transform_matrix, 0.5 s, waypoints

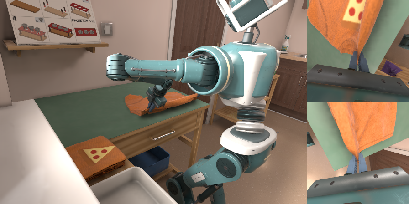R 384 -228 53, 44 1 -90, 90 1 44, 7. L 378 197 52, 45 3 -89, -90 -1 -45, 6. Base. Camera -373 836 516, 69 -61 -39, -64 -77 7
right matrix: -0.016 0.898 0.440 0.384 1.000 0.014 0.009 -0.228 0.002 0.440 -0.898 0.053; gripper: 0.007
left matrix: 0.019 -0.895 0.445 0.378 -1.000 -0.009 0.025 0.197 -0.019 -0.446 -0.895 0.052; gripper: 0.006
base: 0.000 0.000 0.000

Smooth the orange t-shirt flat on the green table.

right matrix: -0.016 0.911 0.411 0.367 1.000 0.015 0.004 -0.228 -0.002 0.411 -0.912 0.037; gripper: 0.004
left matrix: 0.018 -0.906 0.422 0.362 -1.000 -0.009 0.023 0.197 -0.017 -0.423 -0.906 0.037; gripper: 0.005
